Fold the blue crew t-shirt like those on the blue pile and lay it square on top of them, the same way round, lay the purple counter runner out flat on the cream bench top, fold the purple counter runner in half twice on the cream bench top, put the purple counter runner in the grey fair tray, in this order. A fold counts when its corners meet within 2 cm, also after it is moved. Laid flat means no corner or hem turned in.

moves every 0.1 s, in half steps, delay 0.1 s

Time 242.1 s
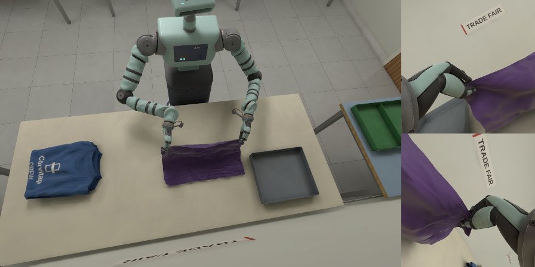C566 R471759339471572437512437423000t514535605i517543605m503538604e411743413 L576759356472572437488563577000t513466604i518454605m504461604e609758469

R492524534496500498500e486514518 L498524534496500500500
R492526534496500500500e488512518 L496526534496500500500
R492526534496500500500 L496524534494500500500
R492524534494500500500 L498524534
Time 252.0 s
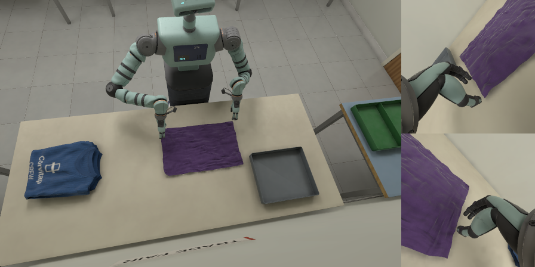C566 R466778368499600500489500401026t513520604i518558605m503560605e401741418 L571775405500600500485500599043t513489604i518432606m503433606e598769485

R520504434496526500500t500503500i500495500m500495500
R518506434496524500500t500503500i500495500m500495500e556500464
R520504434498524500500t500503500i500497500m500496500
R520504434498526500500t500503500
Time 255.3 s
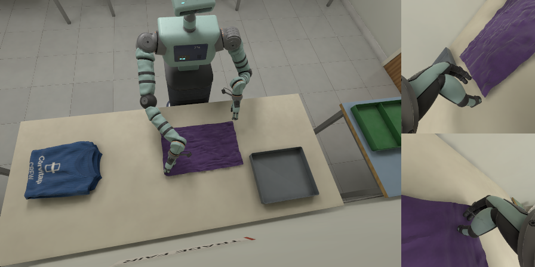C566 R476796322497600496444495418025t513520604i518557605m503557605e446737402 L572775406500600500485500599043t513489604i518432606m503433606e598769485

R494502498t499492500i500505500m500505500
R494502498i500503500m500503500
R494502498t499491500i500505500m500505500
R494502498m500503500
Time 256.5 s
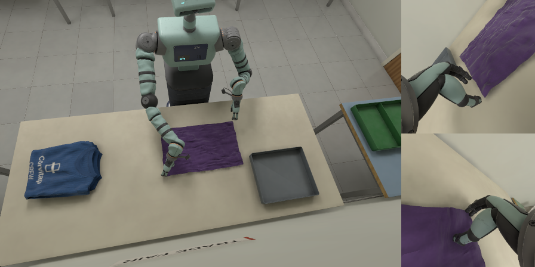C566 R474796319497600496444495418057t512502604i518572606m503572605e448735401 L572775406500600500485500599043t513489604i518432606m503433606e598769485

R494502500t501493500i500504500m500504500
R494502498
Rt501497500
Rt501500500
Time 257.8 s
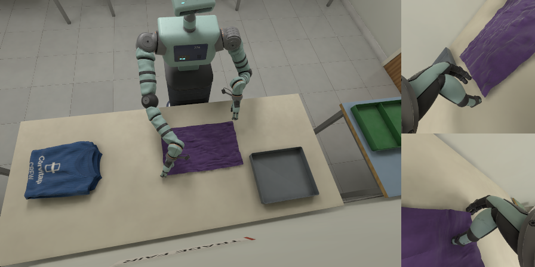C566 R474796318497600497444496417063t513500604i518576606m503576605e448735401 L572775405500600500485500599043t513489604i518432606m503433606e598769485

R494470500t500502500 L500498488
R496462504498498500500t499500500e478488494 L500498484m500499500
R494464510500492500500t499499500 L502500480
R494470518502486500500i500499500m500499500 L502502476t500501500
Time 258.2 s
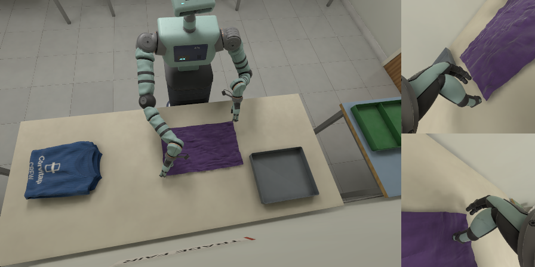C566 R473790318497600495445495417060t513504605i518576606m503576605e442733400 L572775402500600500485500599044t513489604i518432606m503432606e598769482

R494480528502482500500 L502502470
R494486534502478500500t500501500m500498500 L504502466i500499500
R494490536502478498500t500503500i500499500m500499500 L504502462
R494490534502478498500t500508500i500496500m500497500 L504502462
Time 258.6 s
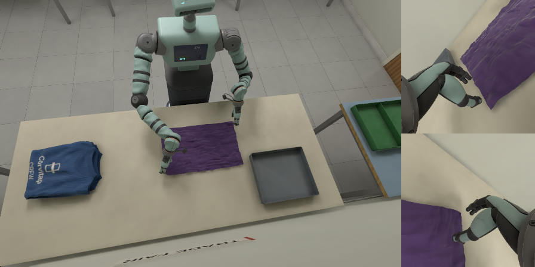C566 R472786324497600496458496409059t513503605i518575606m503575605e430736402 L573777395500600500485500599045t512489604i518432606m503432606e597768476

R494490534502478500500t499500500i500501500m500499500 L504502462
R494490536502478500500t500505500i500496500m500497500 L506502460t500501500m500499500
R496490534502478498500t500498500i500499500m500499500 L506504460
R496490534502478498500t500499500i500499500m500499500 L506504462
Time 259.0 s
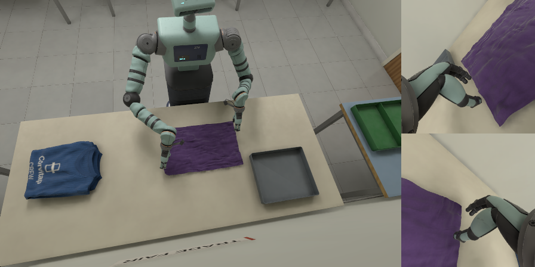C566 R471785331498600497474497404052t513508605i518573606m503573605e419737406 L574778385500600500485500599046t512490604i518432606m503431606e597766469

R494492534502478500500i500500499 L506502462
R494490534502478500500t500500499i500499500m500499500e464490510 L504502460i500499500
R494490534504478500500t500504500i500498500m500498500 L504502462
R496490534504478498500t500501500 L504502466
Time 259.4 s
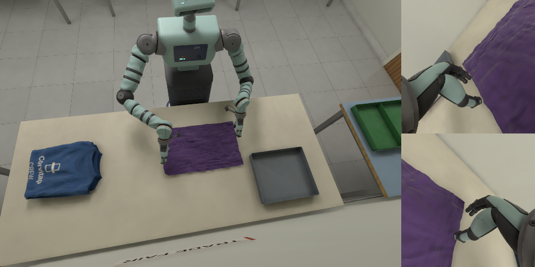C566 R469783339499600498491498400052t513507604i518572605m503572605e411735409 L576779376500600500485500599046t512490604i518431606m503431606e596764462

R496490534502480498500t500503500i500497500 L504502470
R494490534502480500500t500499500i500500499 L504500474t500501500
R494490532502480500500t500500499i500499500 L504500478
R496492526502484500500t500499500m500499500 L502500482
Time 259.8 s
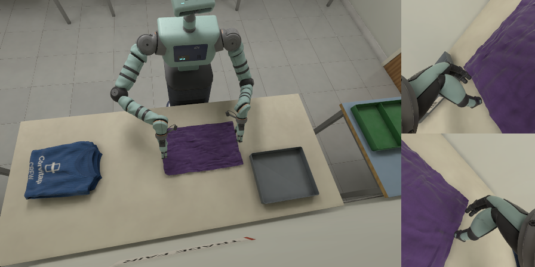C566 R468782345500600499505499400048t513509605i518569605m503571605e405734411 L577780370500600500485500599047t512490604i518431606m503431606e596763458

R498494520502488500500t500501500 L502498488
R498494514500492500500 L502498492
R500494508500496498500 L502498496
hold
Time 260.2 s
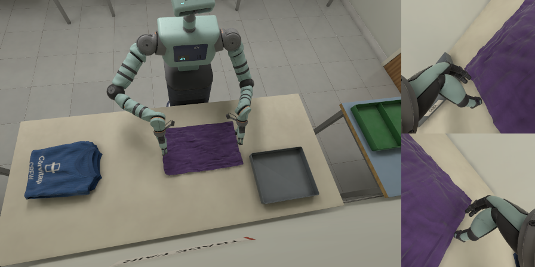C566 R468781349500600500515500401048t513509604i518569605m503570605e401733413 L577781366500600500485500599047t512491604i518431606m503431606e596762456

hold
hold
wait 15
R502500498500504500500t500502500i500499500m500499500
R504502492500508502500t500507500i500495500m500497500
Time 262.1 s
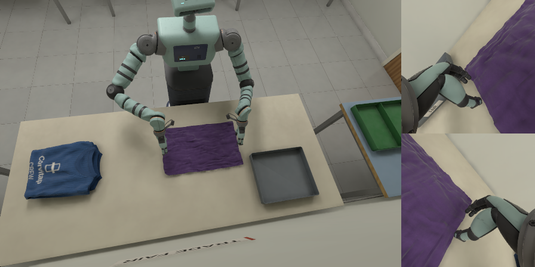C566 R468781349500600500515500401047t513509604i518569605m503570605e402733413 L577781366500600500485500599047t512491604i518431606m503431606e596762456

R506502486498514502500t500505500m500495500
R508504482498520500500t500502500i500499500m500499500
R512508478498524500500t500508499i500495499m500496499
R512508476498526500500t500504500i500495500m500495500
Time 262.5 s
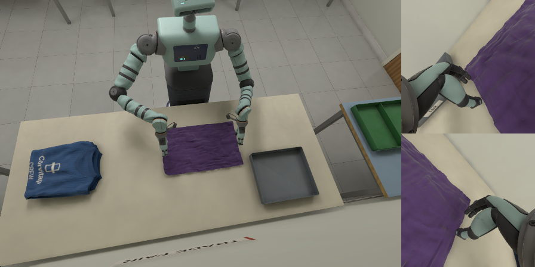C566 R469782345500600499502499400039t513514604i518565605m503566605e408736411 L577781366500600500485500599047t512491604i518431606m503431606e596762456

R512508474496526500500t500504500
R512506474496526502500t500503500i500496500m500495500
R510508476498526502500t500503500i500495500m500495500
R510508476498526500500t500503500i500495500m500495500
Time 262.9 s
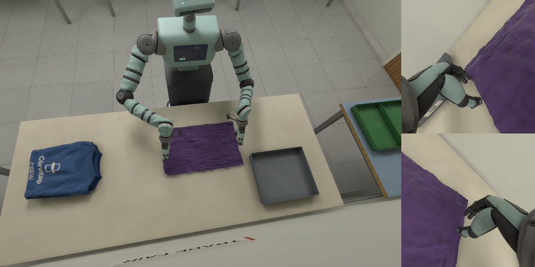C566 R472785339499600498482498402027t513520604i518559605m503560605e417738407 L577781366500600500485500599047t512491604i518431606m503431606e596762456

R512506474496526500500t500503500i500495500m500495500
R512508474496526500500t500503500i500495500m500495500
R512508476498526500500t500504500i500495500m500495500
R512508476498526502500i500496500m500495500
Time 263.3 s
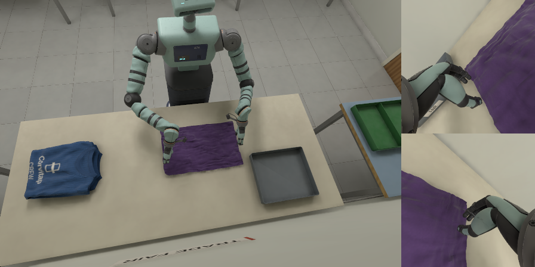C566 R474787334499600497465497406019t513523604i518554605m503555605e425740405 L577781366500600500485500599047t512491604i518431606m503431606e596762456

R510508474496526502500t500504500
R508510474496524500500t500504500
R500516474498516500500t500504499i500497499m500498499
R490524474498508500500t499501500i500499500m500499500
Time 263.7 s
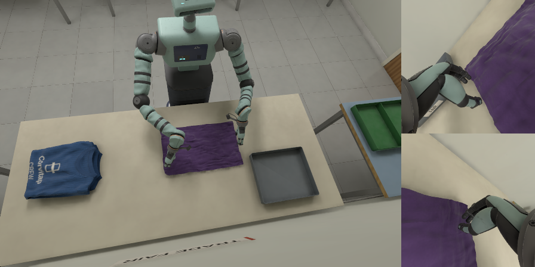C566 R477791327497600496446495416009t513528604i518550605m503550605e440739402 L578781366500600500485500599047t512491604i518431606m503431606e596762456

R486522478498504500500t500503499i500498499m500499499
R486516484t500508498i500495498m500497499
R488506486t500500501i500501500m500501500 L498496502
R490500488i500503501
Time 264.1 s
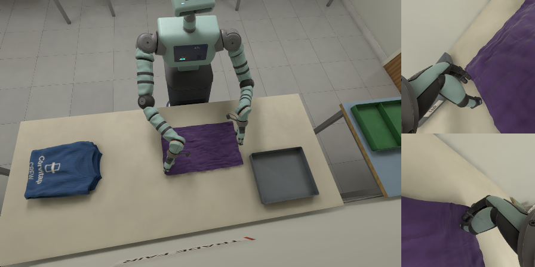C566 R474796322497600496444495417001t513533603i518546604m503548604e444737402 L577781366500600500485500599047t512491604i518431606m503431606e596762456

R490498490m500502501
R488496490
R486496488
R488498488
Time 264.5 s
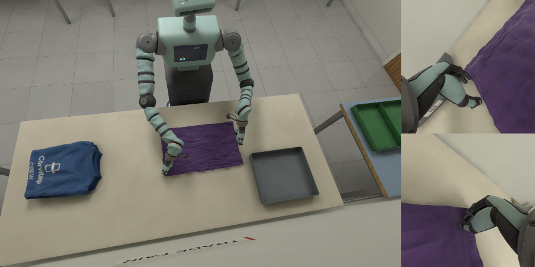C566 R472796319497600496444495417008t513529605i518549605m503550605e446735401 L577781366500600500485500599047t512491604i518431606m503431606e596762456

R488498488
R488498488t500500499
R490498488
R490498490
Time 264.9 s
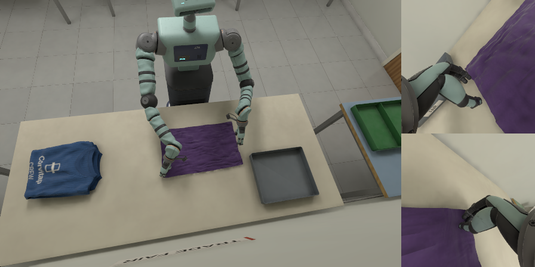C566 R470796315497600496444495417008t513529605i518549605m503550605e449733400 L577781366500600500485500599047t512491604i518431606m503431606e596762456

R492498494
R496500500
R498502504
Rt501502500i500499500m500499500
